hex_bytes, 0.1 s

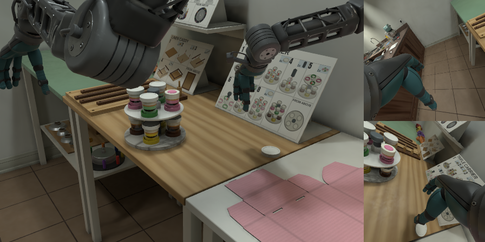R 177 382 1015, 0 100 -1, -8 1 100, 76, tips 15 1 124, 23 92 126, 6 92 125, -10 40 66. L -371 269 833, 0 100 0, 87 0 -50, 96, tips 15 12 123, 21 -106 124, 4 -106 125, -13 -107 122. Base. Camera 551, 0 40 92, 100 1 0

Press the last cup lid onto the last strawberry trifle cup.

7587EA8B88088058DB351800800800800800800800800800800800800800800800800800800000800800800800800800800800800800800800800800800
